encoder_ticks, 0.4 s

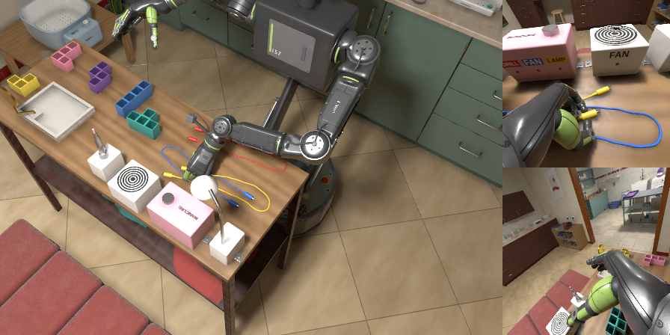R joints 145 65 -107 131 -115 97 -35, 454 -304 426, 78 21 -59, 29 -96 4, 96, tips 15 -12 123, 21 106 124, 4 106 125, -13 107 122, -28 104 102. L joints 64 7 -89 86 -154 69 -64, 511 -125 -2, 7 -47 -88, -96 -28 8, 3, tips 18 -34 107, 19 -59 108, 6 -43 75, -10 -40 66, -21 -39 59. Torso joints 380. Base. Camera 1119 494 1277, -48 -29 -83, -55 83 3
3699,2792,832,3534,734,3155,1653,96,15,-12,123,21,106,124,4,106,125,-13,107,122,-28,104,102,2779,2122,1031,3028,292,2831,1321,3,18,-34,107,19,-59,108,6,-43,75,-10,-40,66,-21,-39,59,380,0,0,2048

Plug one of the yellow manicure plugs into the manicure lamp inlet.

3699,2792,832,3534,734,3155,1653,96,15,-12,123,21,106,124,4,106,125,-13,107,122,-28,104,102,2777,2121,1030,3026,294,2828,1320,1,19,-42,102,21,-50,103,6,-44,70,-10,-40,62,-21,-40,56,380,0,0,2048
